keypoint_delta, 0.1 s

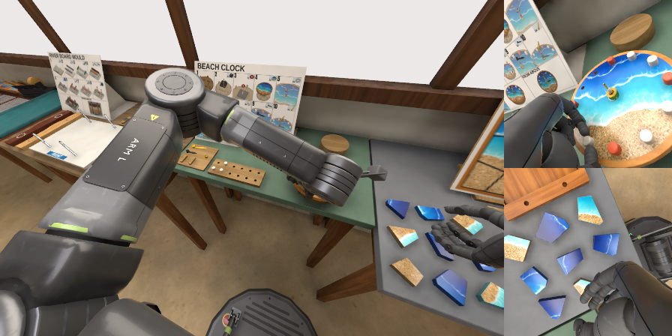R 382 353 146, -6 61 79, 4 79 -61, 20, tips 15 30 125, 21 65 125, 4 65 125, -13 65 121, -27 67 109. L 126 428 287, 0 100 4, 9 4 -100, 7, tips 18 -31 107, 18 -61 108, 7 -44 63, -10 -43 56, -22 -42 51. Base. Camera 1252, -5 75 66, 100 7 0

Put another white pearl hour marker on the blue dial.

R500500500500497503500504497t500500500m500500500r500500500l500500500 L498493501501499496500499505t500501499i500499500m500500501r500500501l501500501 B500500500
